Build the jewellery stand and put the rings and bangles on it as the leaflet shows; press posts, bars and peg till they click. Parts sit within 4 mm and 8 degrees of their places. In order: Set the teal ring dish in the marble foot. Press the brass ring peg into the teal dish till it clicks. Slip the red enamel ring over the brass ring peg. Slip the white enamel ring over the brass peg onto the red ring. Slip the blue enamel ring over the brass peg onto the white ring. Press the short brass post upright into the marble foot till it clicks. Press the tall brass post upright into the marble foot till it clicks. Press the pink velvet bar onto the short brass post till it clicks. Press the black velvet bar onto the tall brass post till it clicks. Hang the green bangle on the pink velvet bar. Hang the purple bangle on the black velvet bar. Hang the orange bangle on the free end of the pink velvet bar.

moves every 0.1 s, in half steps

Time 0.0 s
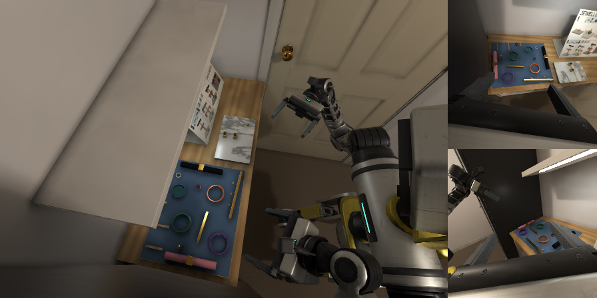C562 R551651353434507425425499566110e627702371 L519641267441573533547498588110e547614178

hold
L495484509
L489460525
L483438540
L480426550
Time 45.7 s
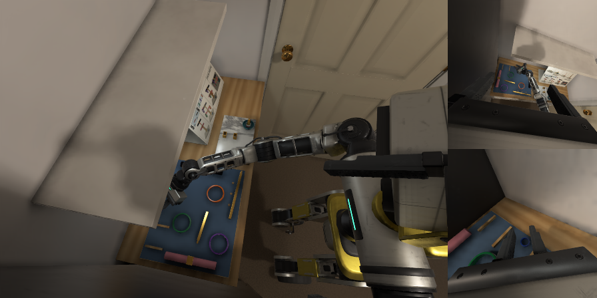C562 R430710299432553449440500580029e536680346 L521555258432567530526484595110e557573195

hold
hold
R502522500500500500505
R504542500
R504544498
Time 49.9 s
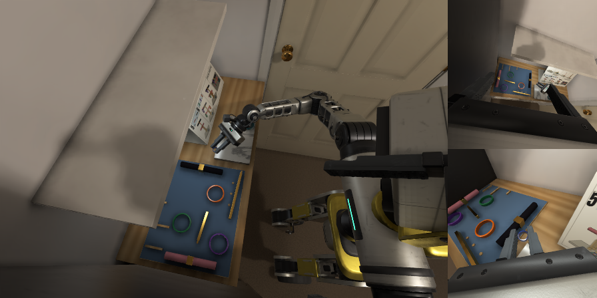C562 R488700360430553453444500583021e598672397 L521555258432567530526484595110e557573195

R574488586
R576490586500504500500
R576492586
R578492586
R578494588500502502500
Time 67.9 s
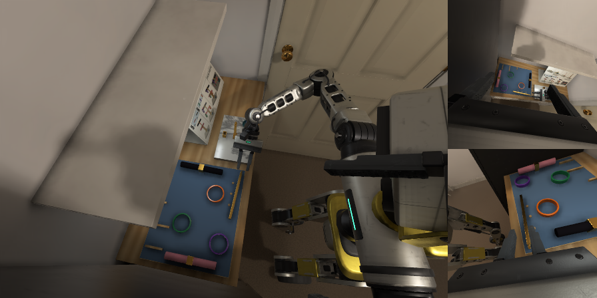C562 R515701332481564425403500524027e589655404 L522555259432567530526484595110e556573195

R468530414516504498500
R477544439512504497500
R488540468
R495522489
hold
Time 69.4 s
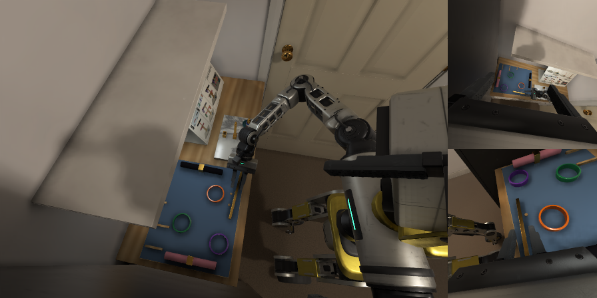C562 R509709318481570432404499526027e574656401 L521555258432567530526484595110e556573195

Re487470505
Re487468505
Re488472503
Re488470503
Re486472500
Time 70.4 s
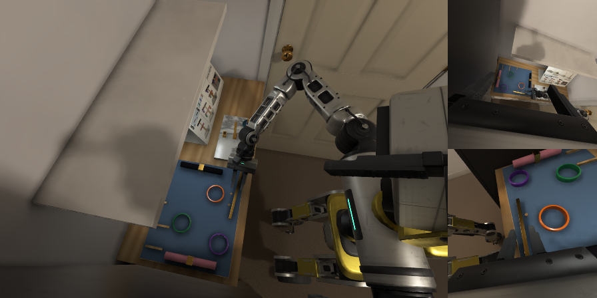C562 R510709318481570431404499526027e567640402 L522555259432567530526484595110e556573195

Re482468496
Re483468494 Le500500500
Re483468492 Le500500500
hold
hold
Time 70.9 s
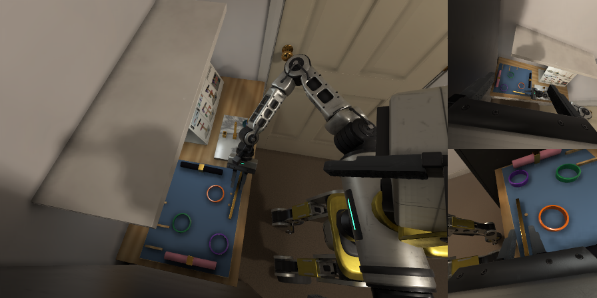C562 R509709318481570431404499526027e563633400 L521555258432567530526484595110e556573195

hold
R502526500
R504550500502500498500e492534497 Le500500500
R504552500e496540498
R502536500e496526498
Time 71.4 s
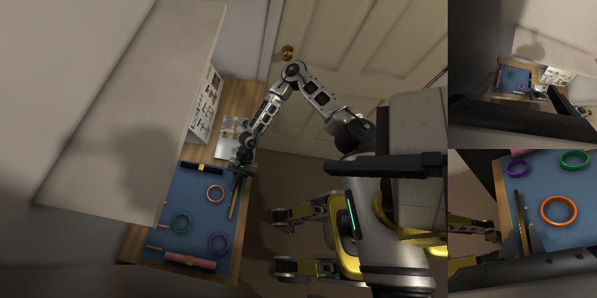C562 R510718318481571432404500526027e562638400 L521555259432567530526484595110e556573195

R500518500
hold
R500500502
hold
R500500500500500500473
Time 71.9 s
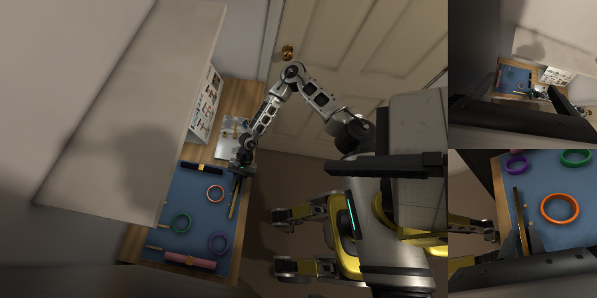C562 R510719318481571432404500526024e561640399 L522555259432567530526484595110e556573195

R500500500
hold
hold
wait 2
R500468502504500498500
R499438506510500497500e519468508
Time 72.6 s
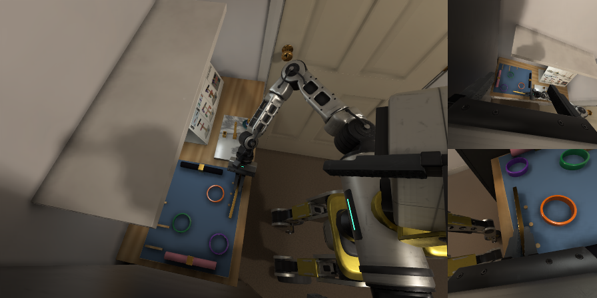C562 R510717318482572433404500526009e562638400 L521555259432567530526484595110e556573195

R498434518521498494500e517470508
R496450534531498492500e508472503
R490458547537498492500
R488464553537500492500
R489468555537500490500
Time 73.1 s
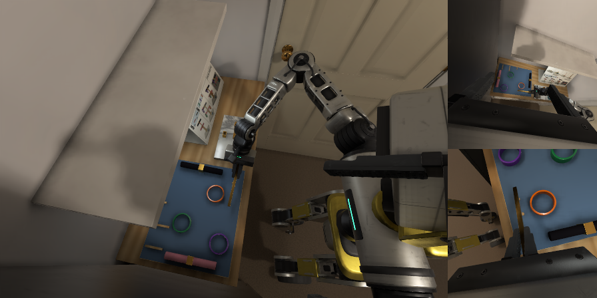C562 R509703328487588455403499525009e564630401 L521555259432567530526484595110e556573195

R489470559537498490500
R489472561537498490500
R489472561537498490500
R488472563539498491500e480466483
R488474563539498491500e478466481
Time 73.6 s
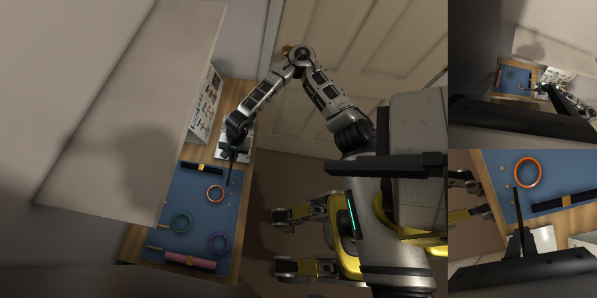C562 R505695346496600491403498523009e560622398 L521555259432567530526484595110e556573195

R488474563537498492500e480470481
R488472563537498492500e482484486
R488472563537498490500e480492485
R488472565539498491500
R486472565539498491500
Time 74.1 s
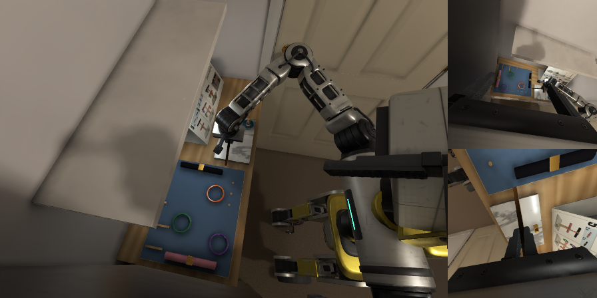C562 R502688363504597526402499521009e555617393 L521555258432567530526484595110e556573195

R488472563537500490500
R488472563537500490500
R488472565539498493500
R486472565539498493500
R487476561537498492500
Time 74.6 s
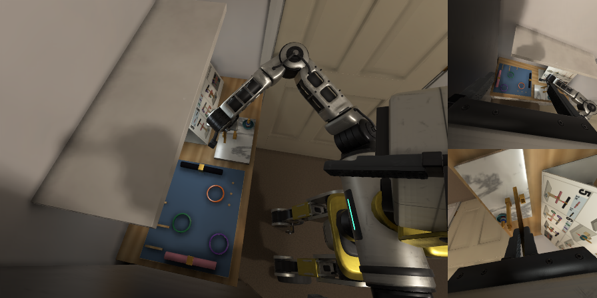C562 R498680380511581557402499520009e549613388 L522555258432567530526484595110e556573195

R490496551533498492500
R493514537527498493500
R496514520517498496500
R499506506
hold
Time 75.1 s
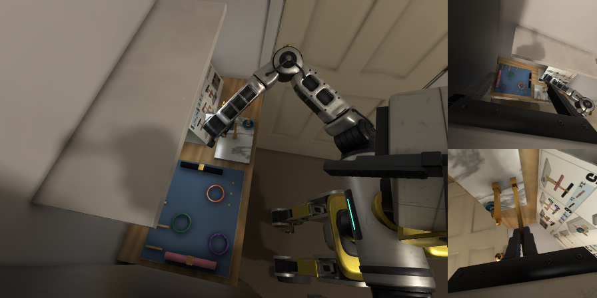C562 R497682387513570570402500518009e545614385 L521555258432567530526484595110e556573195

hold
hold
R500502498500502500500
R500506498
R498508498
R498510500
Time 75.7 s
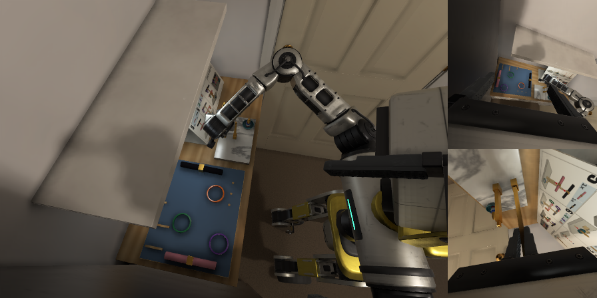C562 R497683386514570570402500519009e544615384 L521555258432567530526484595110e556573195

R500512500
R502512500
R500512500498500500500
R500512500
R500512500
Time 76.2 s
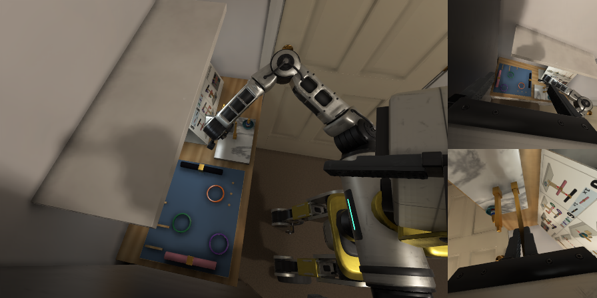C562 R497686386514571569402500519009e544616384 L521555259432567530526484595110e556573195

R500512500
R500512500
R500510500
R500510500
R500512500
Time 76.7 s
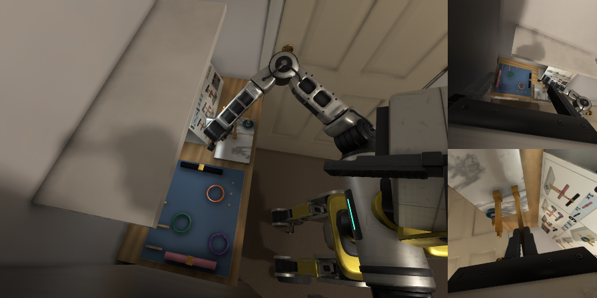C562 R497689386514571569402500519009e543617384 L521555258432567530526484595110e556573195

R500514500
R500520500
R500524502
R502528502
R502534502e501522508
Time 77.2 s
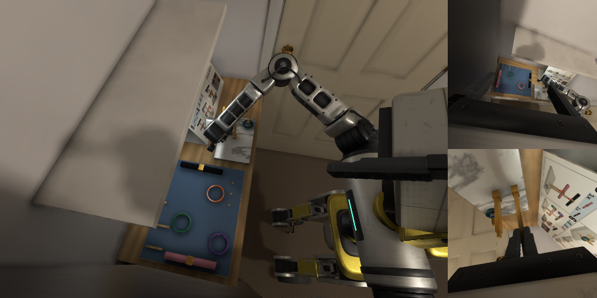C562 R497689386514569571402500519009e542618383 L522555258432567530526484595110e556573195

R502536500e501524508
R502542500e499522506
R502546500
R502548500
R502544502
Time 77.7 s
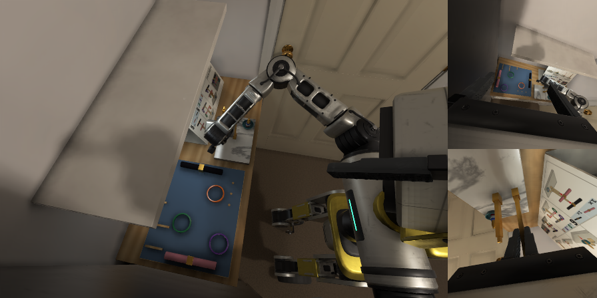C562 R497691386514569571402500519010e541621384 L522555258432567530526484595110e556573195

R502532502
R502530502
hold
hold
R500514500
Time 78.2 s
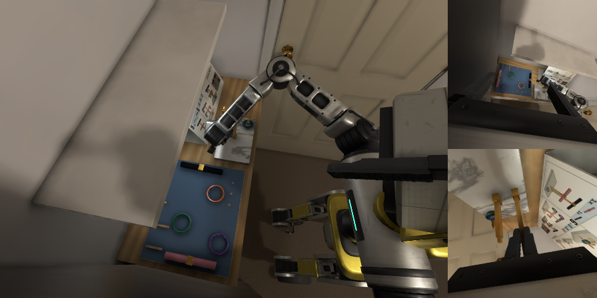C562 R497692386514568572402500519009e541621384 L522555258432567530526484595110e556573195

R500500498
R500498498
hold
hold
hold
R500498498498500500515
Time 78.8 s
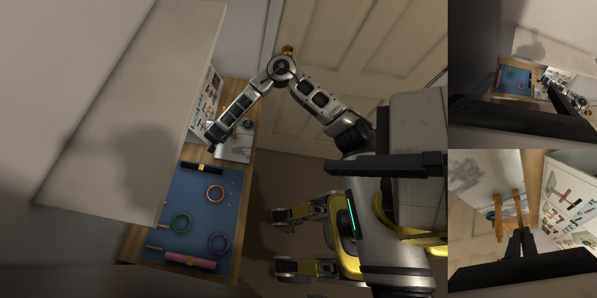C562 R497692386514570570402500519009e542620384 L521555259432567530526484595110e556573195

hold
hold
hold
hold
hold
